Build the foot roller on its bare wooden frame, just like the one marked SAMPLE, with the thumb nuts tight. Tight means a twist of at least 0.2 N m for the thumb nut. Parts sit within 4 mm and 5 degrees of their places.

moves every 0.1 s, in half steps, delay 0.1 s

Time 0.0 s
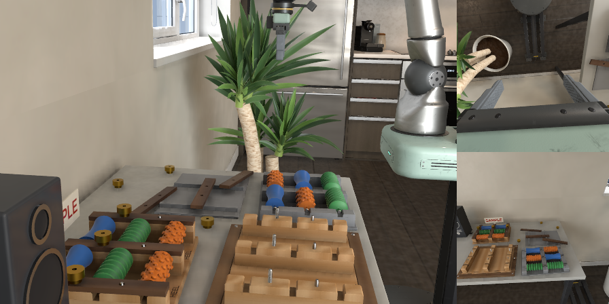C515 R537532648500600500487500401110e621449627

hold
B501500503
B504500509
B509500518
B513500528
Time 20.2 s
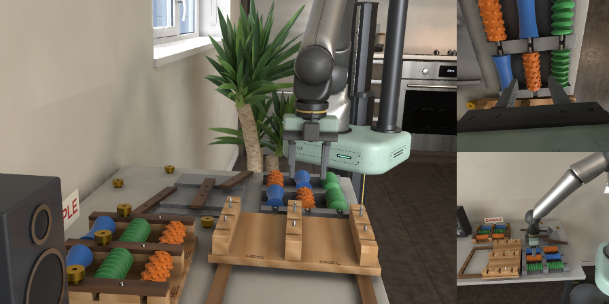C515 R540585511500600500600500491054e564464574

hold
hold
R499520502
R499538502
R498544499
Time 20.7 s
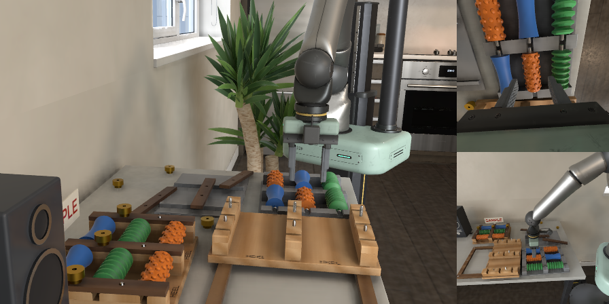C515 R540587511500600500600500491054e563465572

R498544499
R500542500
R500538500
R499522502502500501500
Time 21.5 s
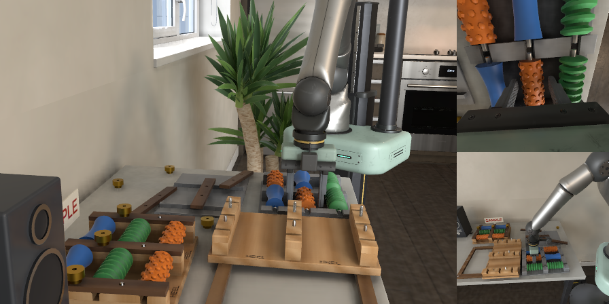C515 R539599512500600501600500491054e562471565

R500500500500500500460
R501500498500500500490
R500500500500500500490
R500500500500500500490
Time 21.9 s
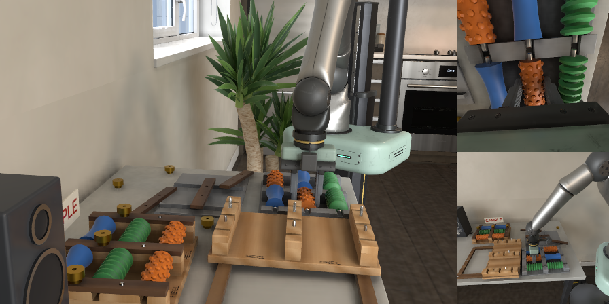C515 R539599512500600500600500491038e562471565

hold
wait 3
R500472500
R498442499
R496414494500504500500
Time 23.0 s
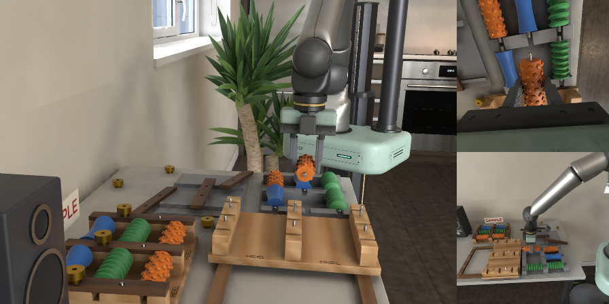C515 R537578507500600499597500477038e564464573

R458494410494568498500e502550441
R458500412492568497500e496554441
R456502411492568497500
R458500412492568497500
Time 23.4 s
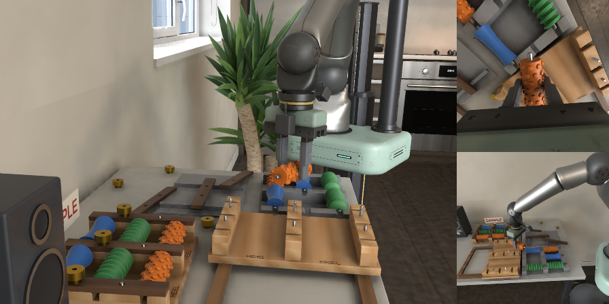C515 R527577487500600495573497431038e564475561

R456500411491568497500
R456500411491568495500
R457502414491568495500
R460510417491564495500
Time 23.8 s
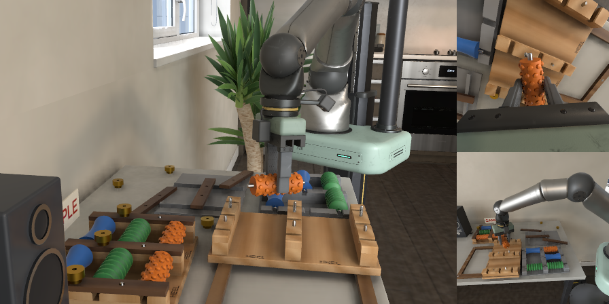C515 R518576467499600490528491404038e560491548

R465518427492554493500
R476534455495534496500
R491542484498514499500
R500524496
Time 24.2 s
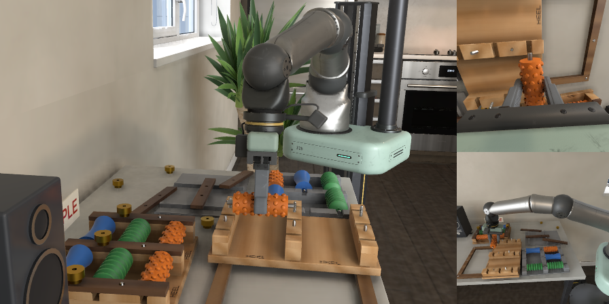C515 R511581452498599487488487402038e551510540

R498508499
hold
hold
hold
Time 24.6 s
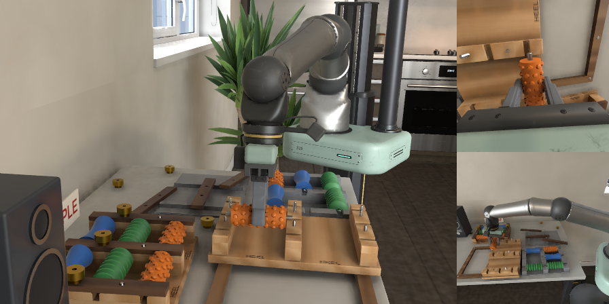C515 R511585452498599487487486402038e551512540

R499502502
R499508502
R501510503
R501510503
R499508502
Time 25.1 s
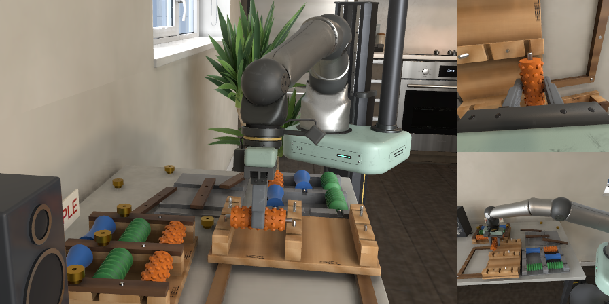C515 R511586452498599487487486402038e551512540

R497510501
R499510502
R499510502
R500510500
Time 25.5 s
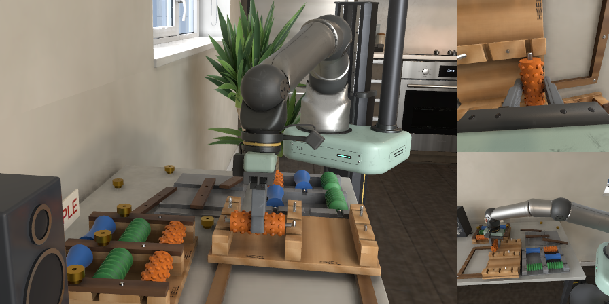C515 R510588452498599487487486402038e552512539

R500510500
R500510500
R500510500
R500510500
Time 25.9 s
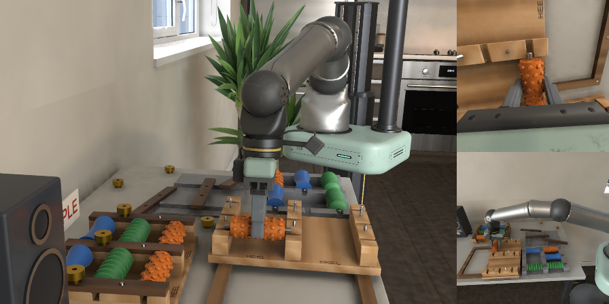C515 R510591452498599487487486402038e551514539

R500510500
R500510500
R499510502
hold
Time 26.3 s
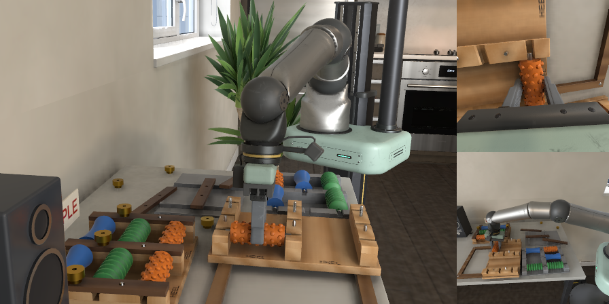C515 R510593452498599487487486402038e551515539

hold
R500502500500500500512
hold
hold
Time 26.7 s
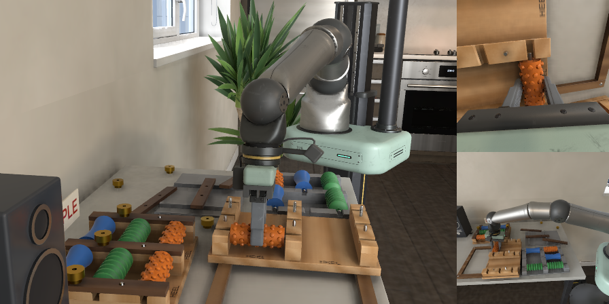C515 R510594452498599486486486402050e551515539

hold
R500494500
R500474500
R503448503500498500500
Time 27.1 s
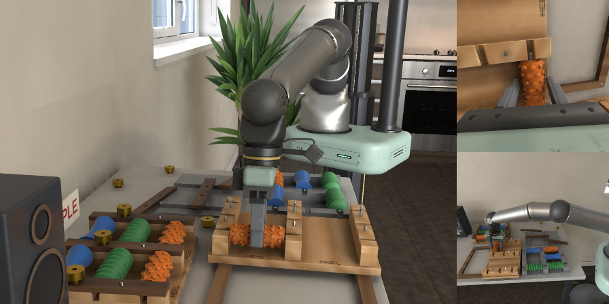C515 R510594452498599486487486402050e551514539

R515428518502486501500
R528424534503472503500
R545448557504454506500
R562480576506440507500e556406544
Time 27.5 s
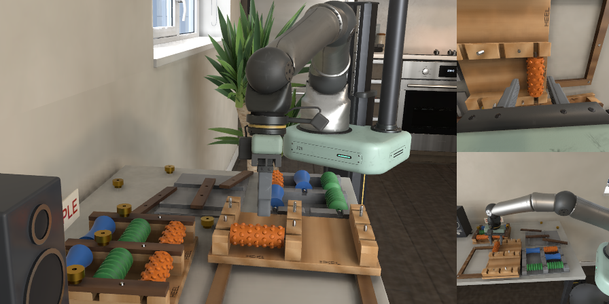C515 R513579456498599487498487401050e555502543

R568494582509434505500
R566498582509434505503
R565500584507434505500
R568500582507432505500
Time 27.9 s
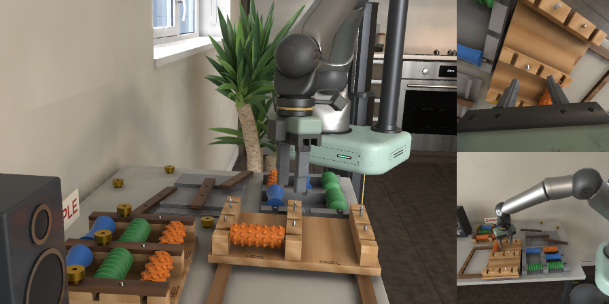C515 R528577474499600491545492411053e565483554

R566500582507432505500
R566500582508434503500
R566500582508434501500
R565506579508436501500
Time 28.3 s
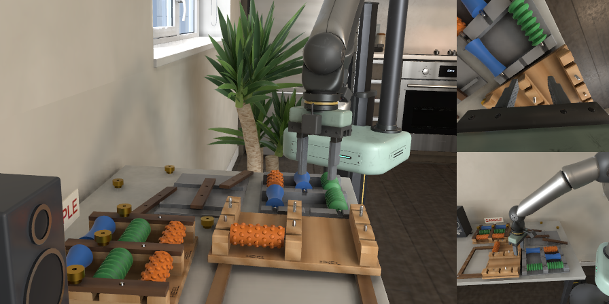C515 R544577495500600495588498452053e570467570

R557524570506444500500
R545542557506454500500
R524550532504474501500
R507544509
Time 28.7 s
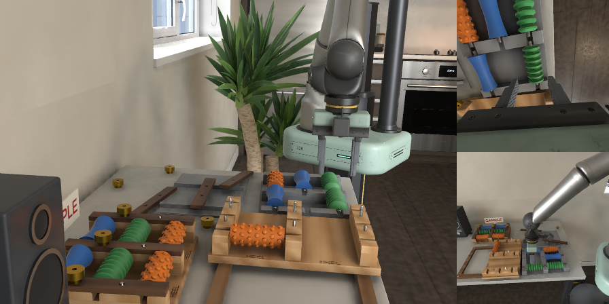C515 R555582508500600500599500487053e571463575

R502526501
R500508500501500498500
Re505500498
hold
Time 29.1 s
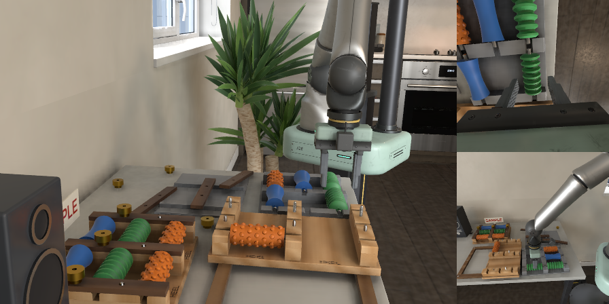C515 R556588510500600500600500491053e571465572

hold
R498516499
R498530499
R498536499
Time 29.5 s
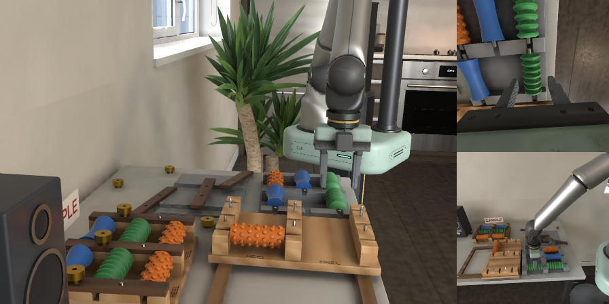C515 R556589510500600500600500491053e572466571

R500536500
R500534500499500502500
R498528499
R497518501
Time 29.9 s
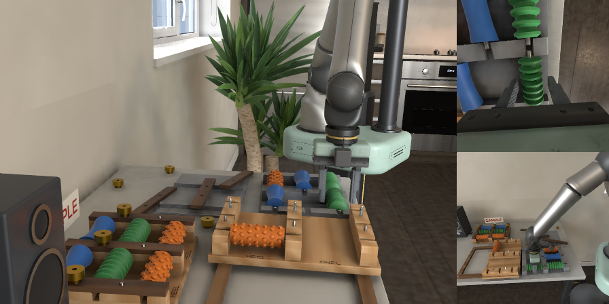C515 R556597509500600500600500491053e571470566

hold
hold
R502498501500502500460
R500500500500502500460
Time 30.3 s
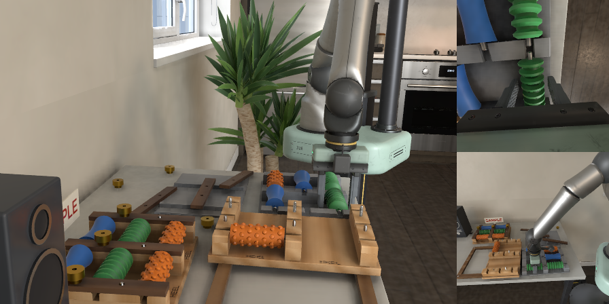C515 R555600510499600500600500491053e571471565

R500500500500500500462
hold
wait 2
R500472500
R501442498
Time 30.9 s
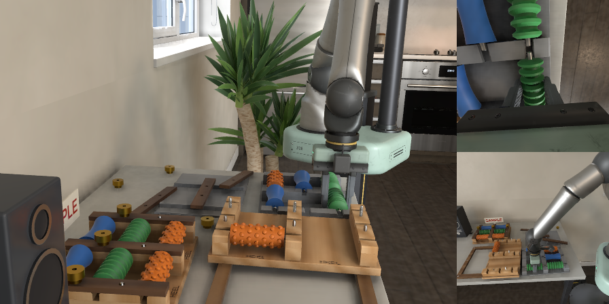C515 R556600510499600500600501490038e571471565

R495416496500504500500
R487404489500512500500
R467424469500536500500
R446458450501558498500
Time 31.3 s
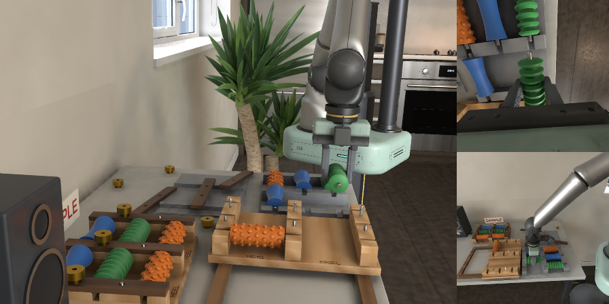C515 R554582508500600499599500486038e572463574

R437484441501568498500
R435494440500568500500
R435500438500568500500
R435502440500568500500
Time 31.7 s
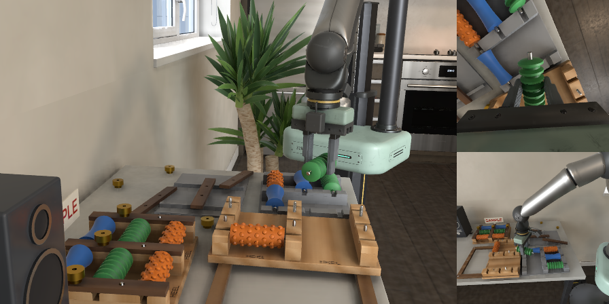C515 R541576496500600500581500441038e570469567

R436500442499568502500
R437500441499568502500
R435500440500568500500e481566448
R437502441500568500500
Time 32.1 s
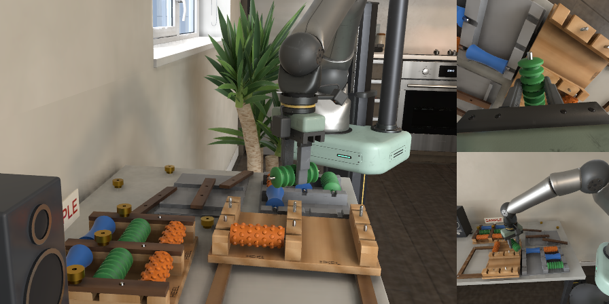C515 R527577483500600501539501408038e566481555

R443514445499562502500
R449528454499554502500
R470540472498532499500
R489544490498512499500
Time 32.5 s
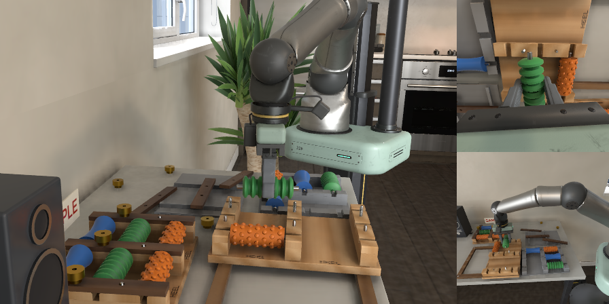C515 R514580470500600502492502400038e559498545

R498526499
hold
hold
hold
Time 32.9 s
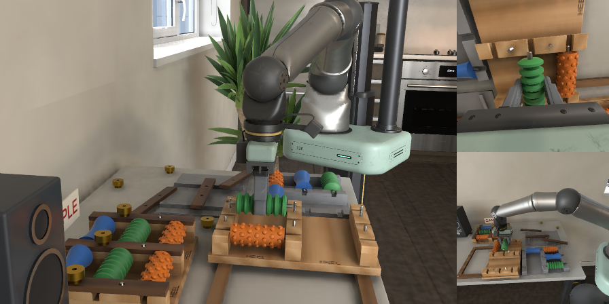C515 R513586469500600501486501401038e557502543

R500500500
R499504497
R499508497
R499510497501498503500
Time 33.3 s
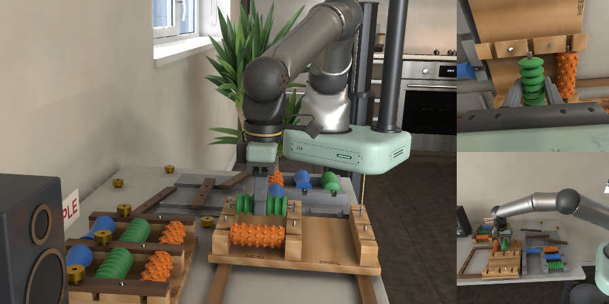C515 R512586469500600501486501401038e557502543

R500510500
R500510500500500500500
R500508500
R500508500
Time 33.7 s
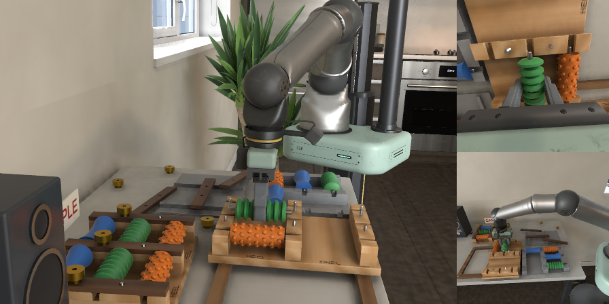C515 R512589469500600501487501401038e557503542

R500510500
R500510500
R500510500
R500510500
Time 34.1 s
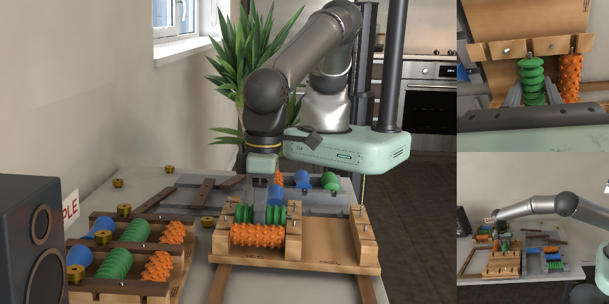C515 R512591469500600501487501401038e557504542

R500510500
R500510500
R500510500
hold
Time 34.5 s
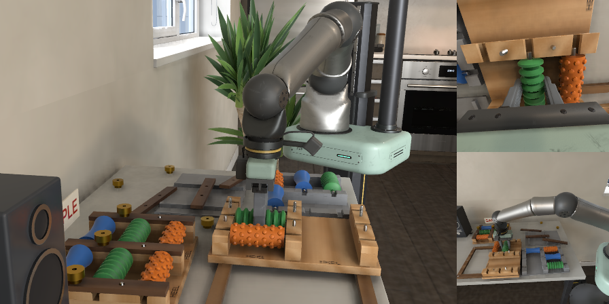C515 R512593469500600501487501401038e557505541

hold
R502504501500500500512
hold
hold
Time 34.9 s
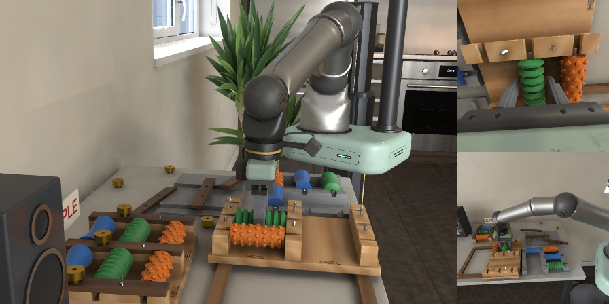C515 R512594469500600501487501401050e557505541

hold
R500486500
R500460500
R502438507500492500500
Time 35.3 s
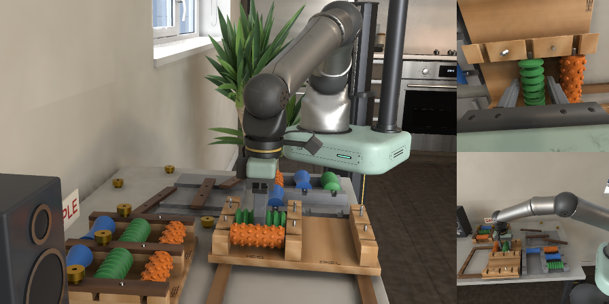C515 R512592469500600501487501401050e557505541

R505426521500478500500
R510436538500460500500
R513462552500444500500
R516486561501438498500
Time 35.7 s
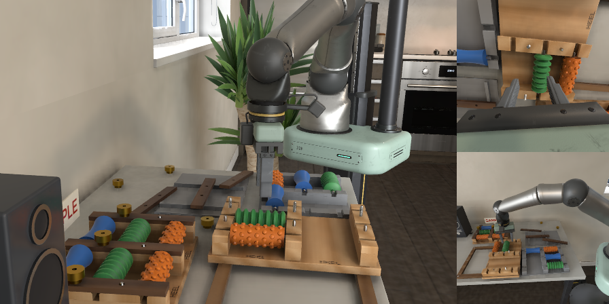C515 R514578475499600500510500401050e559493547

R517496564501436498500
R515498563500434500503e508448541
R515500563500434500500
R518500562502434501500
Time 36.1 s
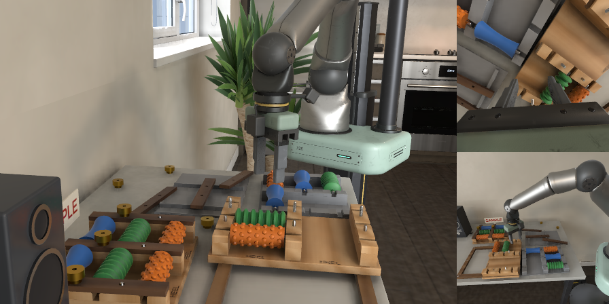C515 R518577489500600500557500418053e561480557

R516498561502434501500
R516500561501436498500
R515504563501436498500
R515516559500438500500
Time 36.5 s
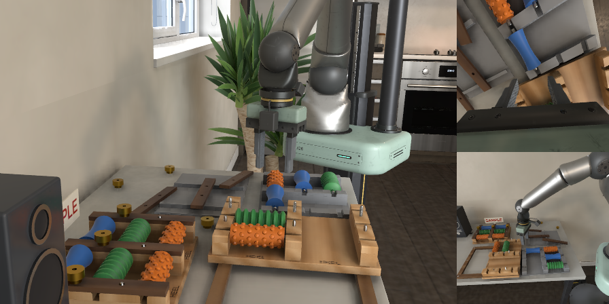C515 R521577505500600500593500462053e559468570

R514532550500446500500
R508544535500462500500
R505546517500484500500
R500536504
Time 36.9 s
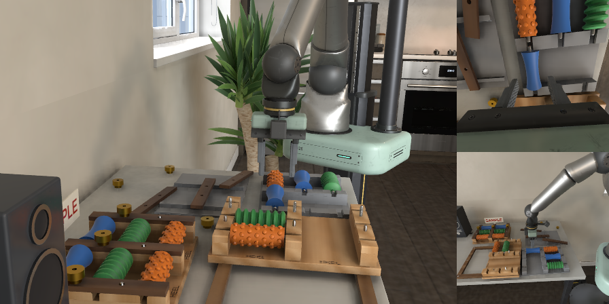C515 R523584513500600499600500490053e557466573

R500516500
hold
hold
hold
R500516500
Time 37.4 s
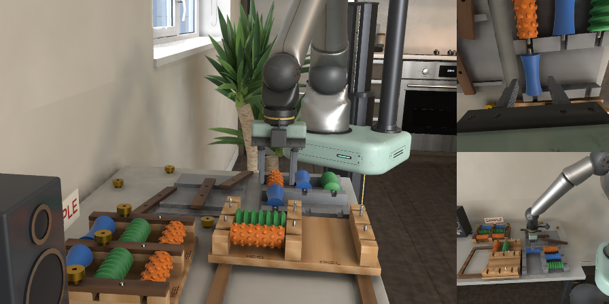C515 R524588513500600500600500490053e556467571

R498532499502498501500
R498536499
R498534499500500500500
R498534499
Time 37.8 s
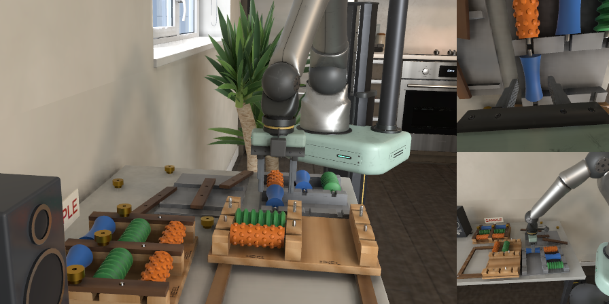C515 R523593513500600500600500491053e555470568

R499530497
R502518501
hold
R500500500
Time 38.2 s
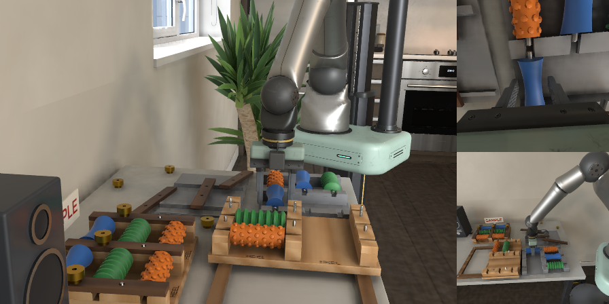C515 R523599513500600500600500491053e554473564

R500500500500500500460
R500500500500500500460
R500500500500500500464
hold
